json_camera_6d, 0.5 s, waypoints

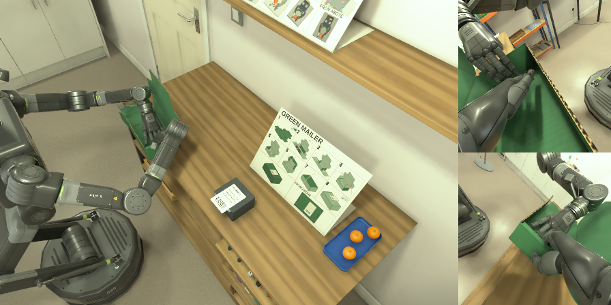R -278 -10 1395, 1 64 77, -70 -55 46, 6, tips 20 59 115, 20 80 129, 4 80 125, -12 80 123, -28 88 109. L -375 -60 1502, -12 70 70, -54 -64 55, 29, tips 55 -104 75, 27 -141 100, 6 -155 100, -17 -146 95, -40 -123 85. Base. Camera 1932, 0 -63 -78
{"right": {"position": [-0.278, -0.010, 1.395], "rotation": [-0.718, 0.542, -0.437, -0.696, -0.548, 0.464], "gripper": 0.006, "thumb": [0.020, 0.059, 0.115], "index": [0.020, 0.080, 0.129], "middle": [0.004, 0.080, 0.125], "ring": [-0.012, 0.080, 0.123], "little": [-0.028, 0.088, 0.109]}, "left": {"position": [-0.375, -0.060, 1.502], "rotation": [-0.836, 0.313, -0.450, -0.536, -0.640, 0.551], "gripper": 0.029, "thumb": [0.055, -0.104, 0.075], "index": [0.027, -0.141, 0.100], "middle": [0.006, -0.155, 0.100], "ring": [-0.017, -0.146, 0.095], "little": [-0.040, -0.123, 0.085]}, "base": [0.000, 0.000, 0.000]}

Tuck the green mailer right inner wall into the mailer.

{"right": {"position": [-0.278, -0.010, 1.395], "rotation": [-0.718, 0.541, -0.437, -0.696, -0.555, 0.456], "gripper": 0.000, "thumb": [0.021, 0.079, 0.097], "index": [0.020, 0.073, 0.128], "middle": [0.004, 0.081, 0.126], "ring": [-0.012, 0.080, 0.123], "little": [-0.028, 0.089, 0.109]}, "left": {"position": [-0.376, -0.056, 1.506], "rotation": [-0.833, 0.311, -0.458, -0.536, -0.660, 0.526], "gripper": 0.029, "thumb": [0.055, -0.104, 0.075], "index": [0.027, -0.144, 0.096], "middle": [0.002, -0.154, 0.099], "ring": [-0.018, -0.144, 0.099], "little": [-0.040, -0.123, 0.085]}, "base": [0.000, 0.000, -0.001]}
